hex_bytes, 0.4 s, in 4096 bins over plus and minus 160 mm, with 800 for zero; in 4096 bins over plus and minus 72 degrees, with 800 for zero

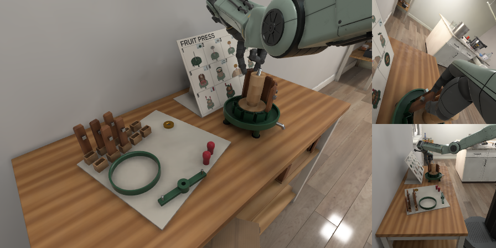R 235 320 741, 6 100 -7, 99 -5 15, 10, tips 19 36 148, 21 76 150, 8 54 75, -13 51 67. Base. Camera 518, -1 61 79, 100 1 0

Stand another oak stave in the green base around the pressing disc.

81E7F98EE800800800FFF800800800800800800800800800800800800800800800
